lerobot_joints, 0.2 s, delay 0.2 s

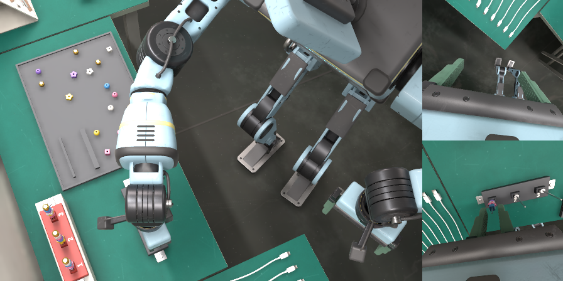R joints 129 -2 -107 41 -72 84 -114, 656 -33 893, 1 0 -100, -42 -91 -1, 22. L joints 6 132 40 115 128 -81 45, 426 284 1056, 0 0 -100, 0 -100 0, 110. Torso joints 353. Base. Camera 833 216 2099, -32 -22 -92, -64 76 4
{"right_j1.pos": 128.5, "right_j2.pos": -1.8, "right_j3.pos": -106.9, "right_j4.pos": 41.2, "right_j5.pos": -72.2, "right_j6.pos": 84.3, "right_j7.pos": -114.2, "right_grip.pos": 20, "left_j1.pos": 6.3, "left_j2.pos": 132.4, "left_j3.pos": 40.1, "left_j4.pos": 114.6, "left_j5.pos": 127.7, "left_j6.pos": -81.3, "left_j7.pos": 45.3, "left_grip.pos": 100, "t1.pos": 353.4, "forward.pos": 0.0, "left.pos": 0.0, "turn_left.pos": 0.0}

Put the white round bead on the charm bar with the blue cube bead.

{"right_j1.pos": 135.5, "right_j2.pos": 14.0, "right_j3.pos": -108.4, "right_j4.pos": 66.1, "right_j5.pos": -71.2, "right_j6.pos": 82.3, "right_j7.pos": -106.5, "right_grip.pos": 21, "left_j1.pos": 6.6, "left_j2.pos": 132.4, "left_j3.pos": 40.1, "left_j4.pos": 114.5, "left_j5.pos": 127.9, "left_j6.pos": -81.6, "left_j7.pos": 45.2, "left_grip.pos": 100, "t1.pos": 351.6, "forward.pos": 0.0, "left.pos": -0.1, "turn_left.pos": 0.0}
